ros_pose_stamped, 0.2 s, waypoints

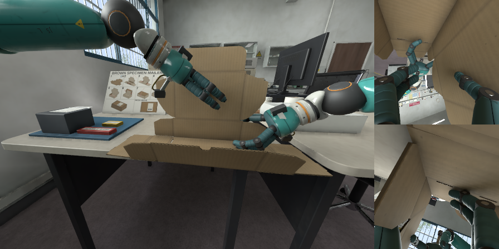R 547 -98 35, 17 85 -50, -93 -3 -37, 58, tips 0 -42 145, 12 31 145, -12 35 146. L 534 -12 152, 38 -73 -57, 92 33 19, 70, tips 0 44 145, 12 -43 146, -12 -43 146. Base. Head 7 18. Camera 185 11 184, 94 11 -31, 12 -99 0
right_pose: {position: {x: 0.5473, y: -0.0976, z: 0.0346}, orientation: {x: -0.683, y: 0.532, z: 0.224, w: 0.448}}
right_gripper: {position: 0.0578}
right_thumb: {thumb_x: 0.0000, thumb_y: -0.0420, thumb_z: 0.1455}
right_index: {index_x: 0.0115, index_y: 0.0310, index_z: 0.1448}
right_middle: {middle_x: -0.0115, middle_y: 0.0347, middle_z: 0.1462}
left_pose: {position: {x: 0.5338, y: -0.0122, z: 0.1518}, orientation: {x: 0.544, y: 0.699, z: -0.194, w: 0.421}}
left_gripper: {position: 0.0698}
left_thumb: {thumb_x: 0.0000, thumb_y: 0.0440, thumb_z: 0.1454}
left_index: {index_x: 0.0115, index_y: -0.0429, index_z: 0.1463}
left_middle: {middle_x: -0.0115, middle_y: -0.0430, middle_z: 0.1462}
base: {forward: 0.0000, left: 0.0000, turn_left: 0.000}
head: {pan: 0.119, tilt: 0.320}

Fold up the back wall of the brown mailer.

right_pose: {position: {x: 0.5466, y: -0.0982, z: 0.0252}, orientation: {x: -0.687, y: 0.529, z: 0.219, w: 0.448}}
right_gripper: {position: 0.0564}
right_thumb: {thumb_x: 0.0000, thumb_y: -0.0386, thumb_z: 0.1454}
right_index: {index_x: 0.0115, index_y: 0.0357, index_z: 0.1461}
right_middle: {middle_x: -0.0115, middle_y: 0.0350, middle_z: 0.1463}
left_pose: {position: {x: 0.5640, y: -0.0126, z: 0.1478}, orientation: {x: 0.544, y: 0.700, z: -0.193, w: 0.421}}
left_gripper: {position: 0.0707}
left_thumb: {thumb_x: 0.0000, thumb_y: 0.0449, thumb_z: 0.1451}
left_index: {index_x: 0.0115, index_y: -0.0432, index_z: 0.1463}
left_middle: {middle_x: -0.0115, middle_y: -0.0433, middle_z: 0.1462}
head: {pan: 0.118, tilt: 0.318}
